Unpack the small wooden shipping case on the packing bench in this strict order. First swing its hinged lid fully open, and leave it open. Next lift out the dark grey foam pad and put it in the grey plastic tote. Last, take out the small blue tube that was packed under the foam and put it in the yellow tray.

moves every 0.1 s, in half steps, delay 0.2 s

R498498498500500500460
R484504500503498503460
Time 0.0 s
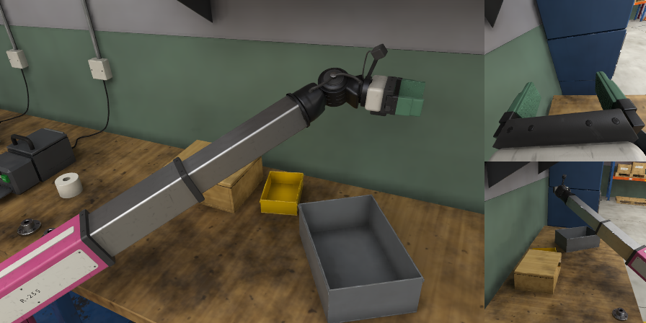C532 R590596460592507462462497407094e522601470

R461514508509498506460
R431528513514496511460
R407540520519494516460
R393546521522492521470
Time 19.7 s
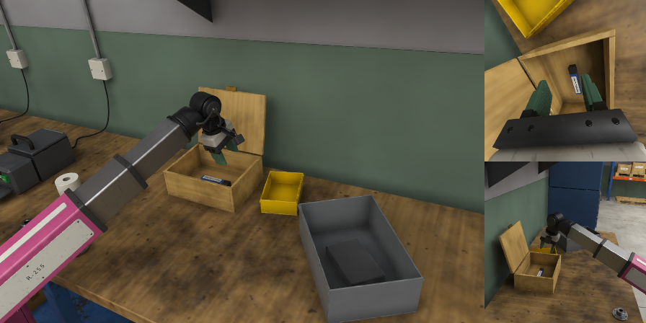C532 R472661526519597514444523420052e445622501

R454562543483488523500
R472568525489494514500
R488556508
R498532498
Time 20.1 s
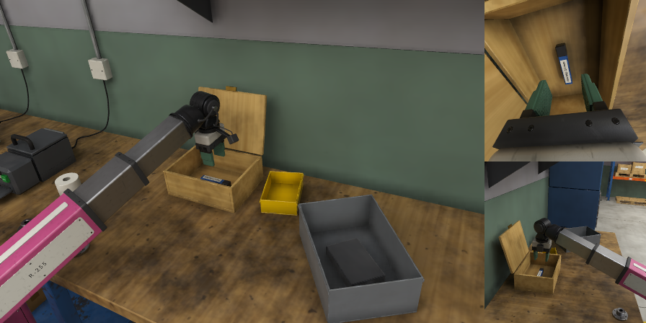C532 R461671536501600501450501413052e443628517

hold
hold
hold
hold
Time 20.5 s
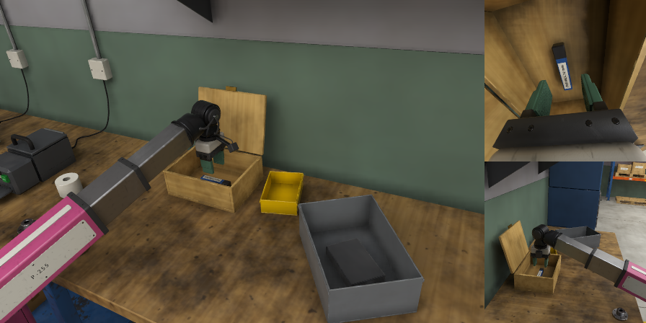C532 R460677537500600500450500413052e442635520

R500518498500498500500
R502538500
R502554500
R502556500
R500550500
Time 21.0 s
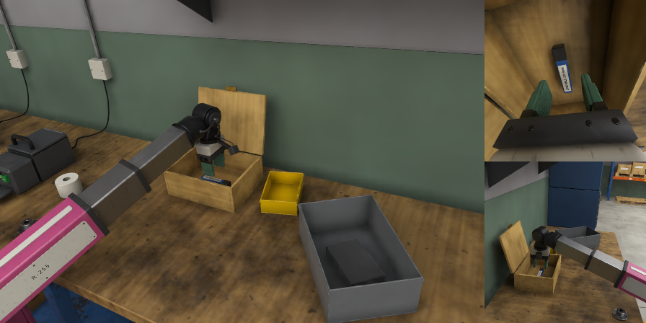C532 R460681537500600500451500413052e443639520

R500540500502498500500
R500520498
hold
hold
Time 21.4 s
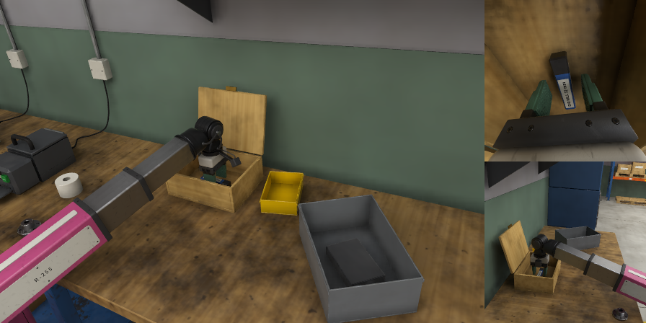C532 R460692538500600500451500413052e443648520

R500496498500500500460
R500498498500500500460
R500498498500500500460
R500496498500500500475
R500494498
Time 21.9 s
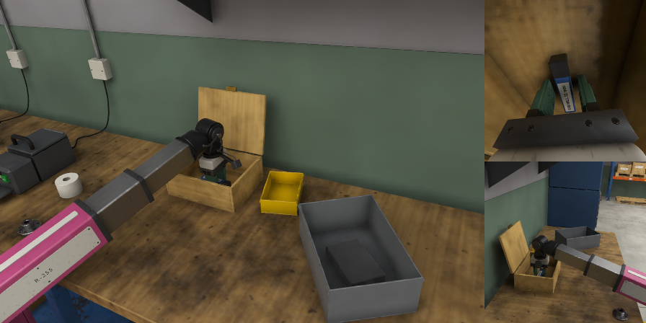C532 R461693538500600500451500413025e443649520

R500480498
R498460498
R500434498
R500416498
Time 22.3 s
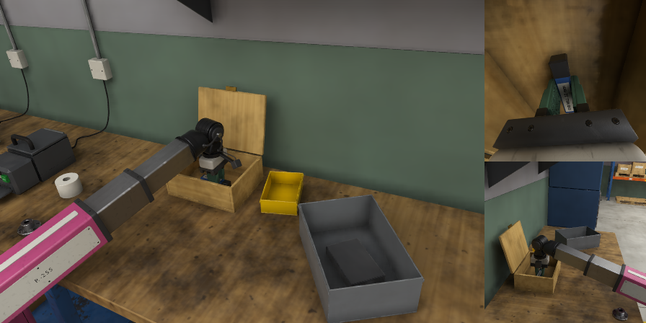C532 R461692538500600500451500413021e443648520

R500410498
R498414498
R500430498
R500450498
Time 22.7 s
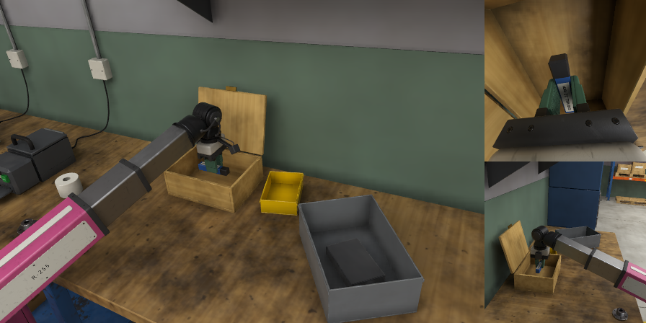C532 R460675537500600500451500413021e443631520

R500472498
hold
hold
hold
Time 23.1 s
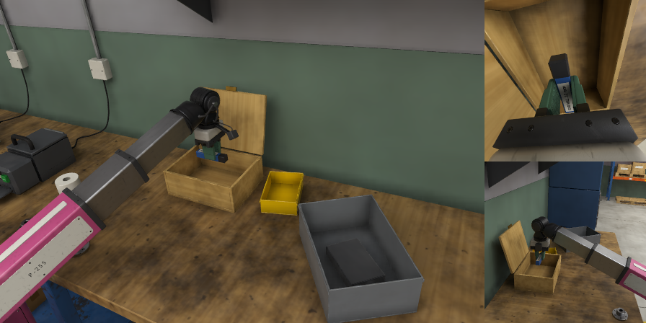C532 R460667537500600500451500413021e443626520

hold
R514494493502510498500
R527490488505520497500
R543486481505528497500
R550486478507534495500
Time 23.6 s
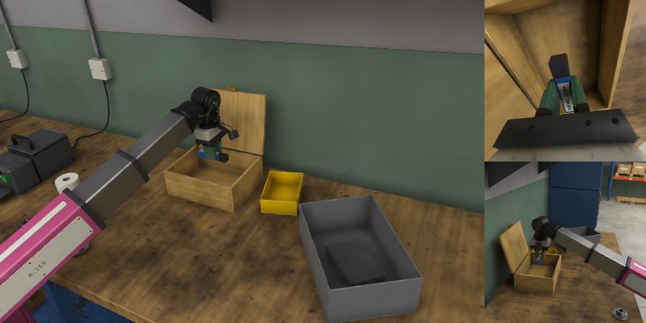C532 R462667537501600501448501415021e444626520

R557486476507538495500
R557484474508540493500
R559486474505540495500
R559490474505540495500
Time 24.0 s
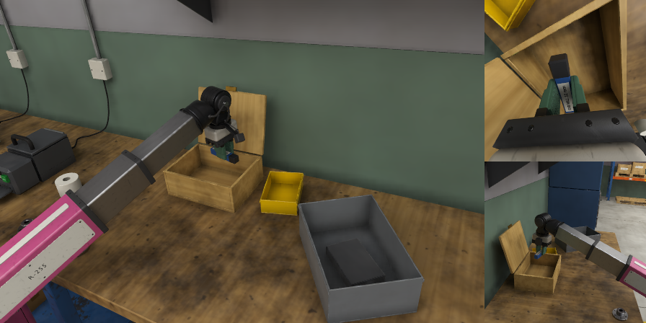C532 R473664533504600505429506430021e451624515

R559494474505540497500
R557498474504540499500
R557502472502540500500
R557508474502540502500
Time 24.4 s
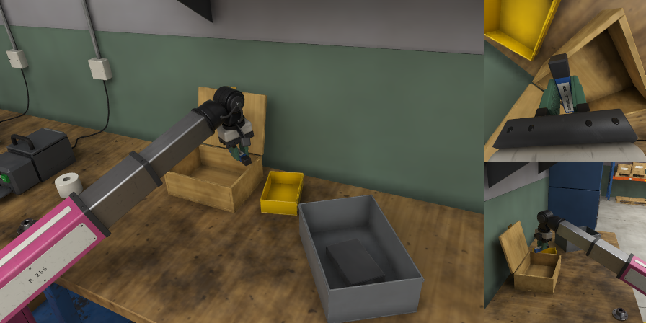C532 R485663528508599507412511453021e460622510

R559512472499540504500
R557516474499538504500
R556518471497538505500
R556520471496540507500
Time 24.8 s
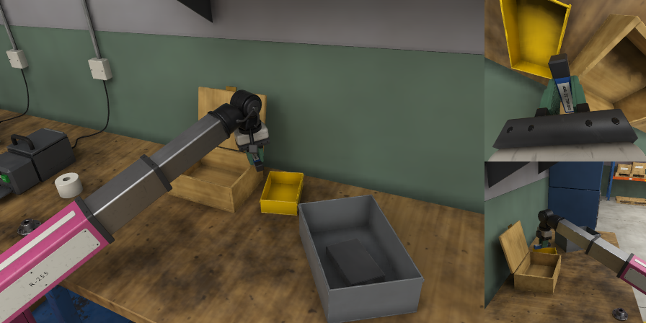C532 R496666523508600505402509480021e471624506

R557522474496540507500
R555528473498538508500
R548548476499534506500
R542570479499530506500
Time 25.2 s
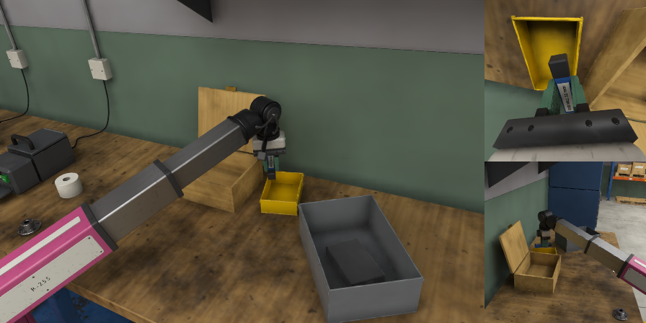C532 R508671518504600501400504508021e484628504

R526582485497518503500
R512578492500508502500
R500564498
R498544498
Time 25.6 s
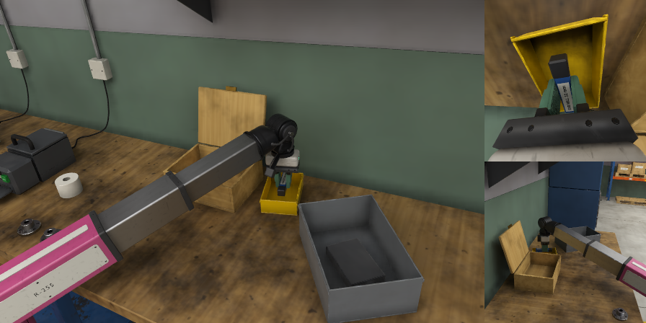C532 R515688514500600500403500525021e494644501

R498520500
R500504498
hold
hold
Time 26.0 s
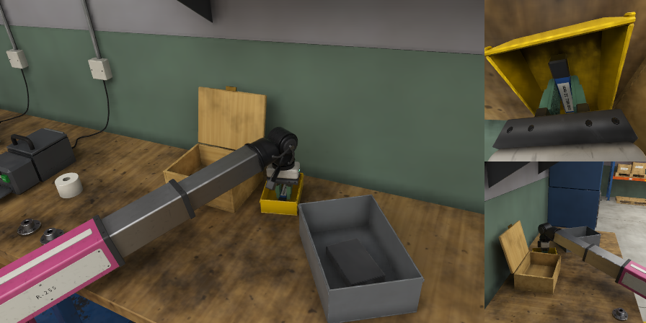C532 R515694514500600500403500525021e494649501

hold
hold
R498496500
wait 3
R500498498500500500516
hold
hold
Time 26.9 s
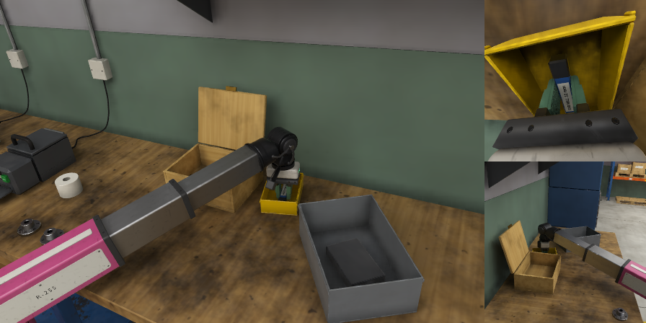C532 R515694514500600500403500525021e494650501

hold
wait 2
R498484500
R498464500
R500436498
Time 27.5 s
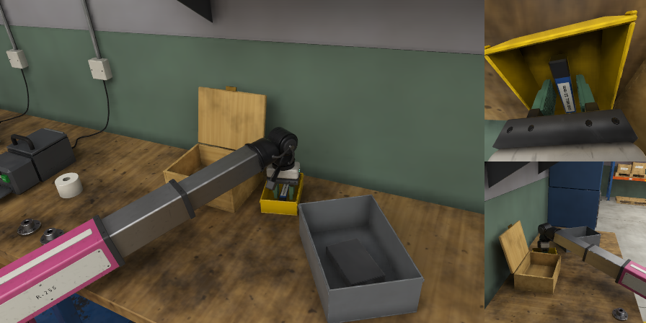C532 R515694514500600500403500525037e494650501

R501412496500500498500
R497404495504500493540
R489412493510500484540
R484430488516500475540
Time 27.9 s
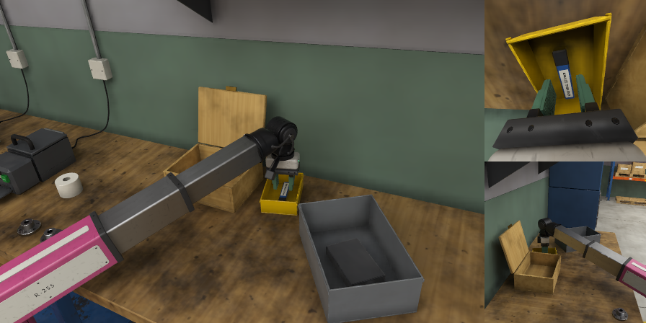C532 R515683514500600500403500525037e494640501

R481444485519500469536
R481454485519500469500
R480456487519500469500
R484462488516500473500
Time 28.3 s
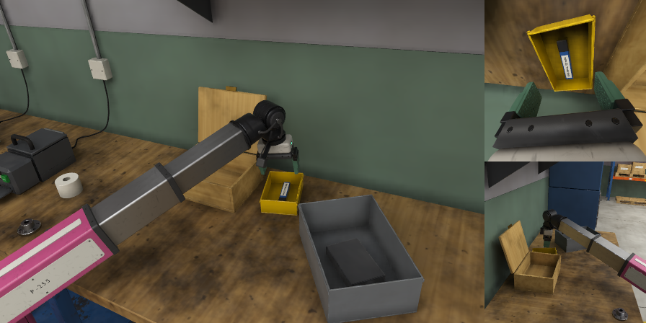C532 R513668513516598509404513526094e484627495

R488468491513500478500
R493480494509500486500
hold
R498496498
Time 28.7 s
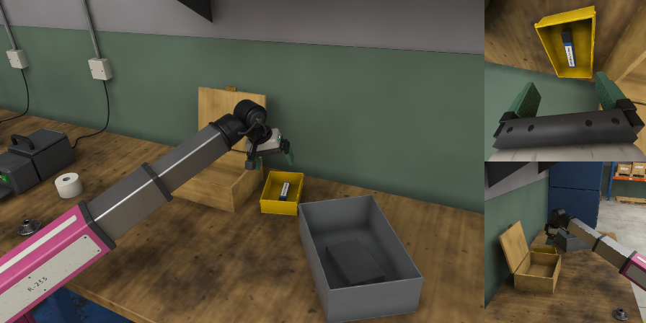C532 R509661511534592520408528528094e472624488

hold
hold
hold
hold
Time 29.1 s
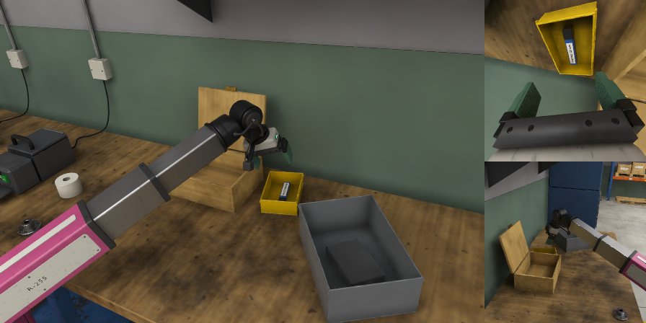C532 R509660511536591522409530529094e470624487

hold
hold
hold
hold
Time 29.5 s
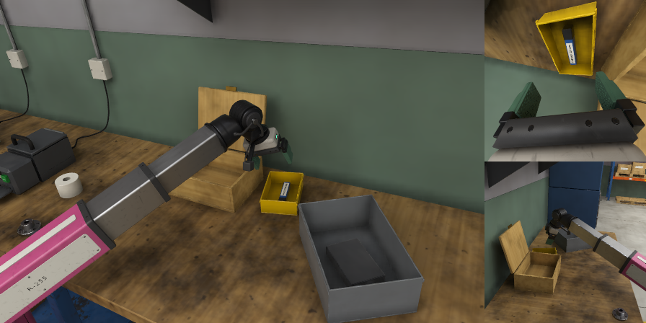C532 R509660511536591522409530529094e470624487

hold
hold
hold
hold
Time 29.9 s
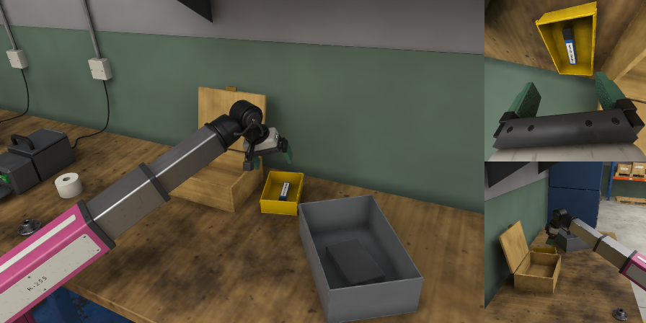C532 R509660511536591522409530529094e470624487

done
